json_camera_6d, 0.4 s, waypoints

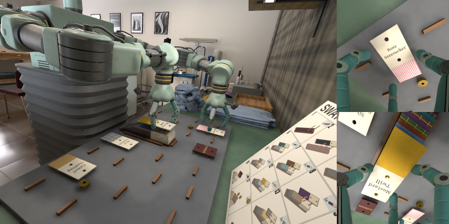R -33 36 617, -8 94 33, 44 -27 86, 74, tips 0 -47 147, 38 23 146, -37 23 146. L 203 55 728, -8 94 34, -44 27 -86, 92, tips 0 54 147, 46 -27 147, -47 -27 147. Base. Camera 330, 8 -94 -34
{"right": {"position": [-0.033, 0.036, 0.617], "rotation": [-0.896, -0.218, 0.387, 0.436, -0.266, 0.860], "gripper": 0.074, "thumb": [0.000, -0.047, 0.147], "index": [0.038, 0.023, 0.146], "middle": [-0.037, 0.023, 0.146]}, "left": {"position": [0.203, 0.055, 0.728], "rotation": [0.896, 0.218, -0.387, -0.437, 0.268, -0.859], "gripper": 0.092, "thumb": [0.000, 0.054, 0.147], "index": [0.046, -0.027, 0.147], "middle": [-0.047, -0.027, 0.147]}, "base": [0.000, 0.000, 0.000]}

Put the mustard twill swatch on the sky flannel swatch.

{"right": {"position": [-0.033, 0.040, 0.618], "rotation": [-0.896, -0.218, 0.386, 0.435, -0.266, 0.860], "gripper": 0.059, "thumb": [0.000, -0.042, 0.146], "index": [0.036, 0.019, 0.145], "middle": [-0.035, 0.020, 0.146]}, "left": {"position": [0.203, 0.055, 0.728], "rotation": [0.896, 0.218, -0.387, -0.437, 0.270, -0.858], "gripper": 0.093, "thumb": [0.000, 0.055, 0.147], "index": [0.047, -0.027, 0.147], "middle": [-0.047, -0.028, 0.147]}, "base": [0.000, 0.000, 0.000]}
